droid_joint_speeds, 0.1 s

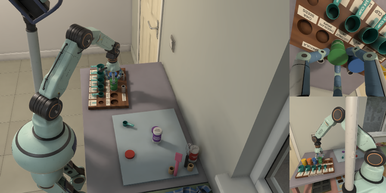R joints -48 37 94 -6 46 -33, 358 402 105, 0 0 -100, 9 100 0, 46, tips 0 -30 145, 27 15 145, -28 16 145. Torso joints 308. Base. Camera 223 -1117 1344, 17 72 -67, 98 -19 4

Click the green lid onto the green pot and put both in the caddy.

[0.00, 0.00, 0.00, 0.00, 0.00, 0.00, 0.78, 0.000, -0.055, 0.037, 0.070, 0.050, 0.067, -0.072, 0.039, 0.060, 0.000, 0.000, 0.000, 0.00]
